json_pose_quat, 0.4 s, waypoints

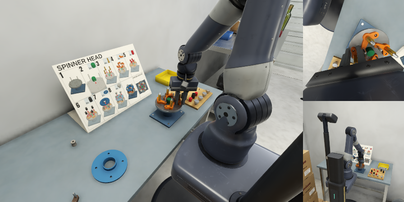R 297 -95 898, 2 1 -100, 70 71 2, 21. Base. Camera 43 424 1314, 51 -62 -60, -76 -65 3
{"arm": {"position": [0.297, -0.095, 0.898], "rotation": [0.007, 0.381, 0.925, 0.006], "gripper": 0.021}, "base": [0.000, 0.000, 0.000]}

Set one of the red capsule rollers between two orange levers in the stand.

{"arm": {"position": [0.299, -0.102, 0.963], "rotation": [0.006, 0.444, 0.896, 0.010]}}
